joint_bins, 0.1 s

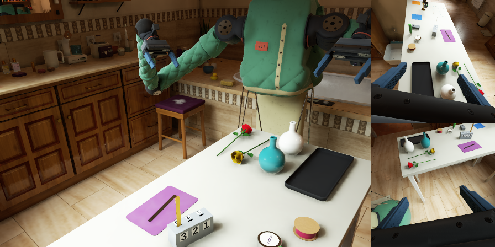R joints 17 51 11 135 -84 89 -25, 558 -317 246, 33 69 -65, 94 -32 13, 110. L joints 39 77 -23 137 -112 64 30, 639 336 286, 72 -32 -61, -43 -90 -4, 110. Torso joints 585. Camera 1545 415 511, -77 -50 -40, -53 85 -4

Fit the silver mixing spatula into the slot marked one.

128 128 128 128 128 128 128 162 128 128 128 128 128 128 128 255 128
